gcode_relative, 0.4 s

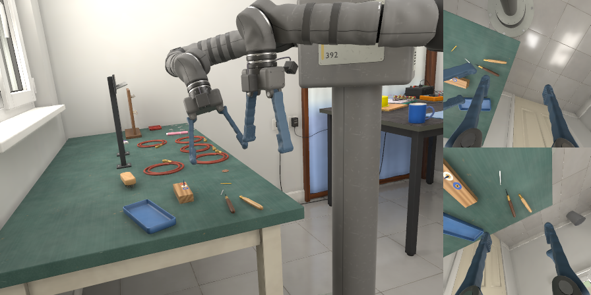R 448 -250 147, 23 41 -88, -59 78 20, 124. L 482 -100 191, 0 0 -100, 50 87 0, 124. Camera 1142 213 367, -81 -53 -24, -53 85 -8

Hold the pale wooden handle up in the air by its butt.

T1 G91 G1 X-32.3 Y-12.8 Z10.8 A-7.7 B8.0 C-4.9 S124.0
